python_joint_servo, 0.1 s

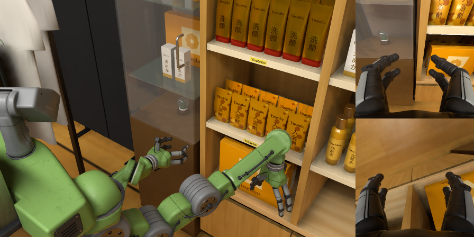R joints 20 50 42 18 127 139 36, 643 -401 632, 0 0 -100, 34 94 0, 126, tips 18 -74 147, 18 74 147, -18 74 147, -18 -74 147. L joints -36 -14 46 92 118 67 -73, 614 -8 691, 98 1 -20, 1 -100 0, 66, tips 18 41 147, 18 -41 147, -18 -41 147, -18 41 147. Torso joints 303. Camera -274 -754 1638, 63 52 -57, 62 -78 -3
right.servo_j([0.348, 0.870, 0.725, 0.306, 2.209, 2.435, 0.636])
right.gripper.move(0.126)
right.move_thumb(0.018, -0.074, 0.147)
right.move_index(0.018, 0.074, 0.147)
right.move_middle(-0.018, 0.074, 0.147)
right.move_ring(-0.018, -0.074, 0.147)
left.servo_j([-0.623, -0.237, 0.800, 1.605, 2.065, 1.172, -1.274])
left.gripper.move(0.066)
left.move_thumb(0.018, 0.041, 0.147)
left.move_index(0.018, -0.041, 0.147)
left.move_middle(-0.018, -0.041, 0.147)
left.move_ring(-0.018, 0.041, 0.147)
torso.move(0.303)

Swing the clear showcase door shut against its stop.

finish()
